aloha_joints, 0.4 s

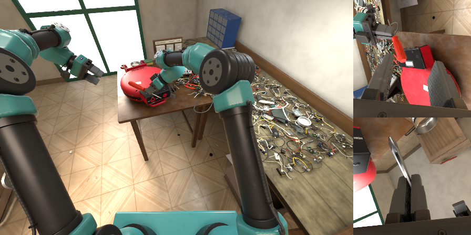R joints -24 55 69 33 51 -65, 693 141 233, -3 73 -68, -93 23 29, 3. L joints 12 36 63 27 91 -18, 655 368 344, -6 -74 -67, 6 66 -74, 48. Camera 48 -1 739, 66 -1 -75, -1 -100 0
[0.213, 0.624, 1.096, 0.463, 1.591, -0.321, 0.51, -0.419, 0.959, 1.197, 0.583, 0.897, -1.136, 0.04]

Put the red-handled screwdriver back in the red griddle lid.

[0.282, 0.627, 1.043, 0.450, 1.667, -0.359, 0.51, -0.586, 1.081, 1.070, 0.090, 0.904, -0.332, 0.01]
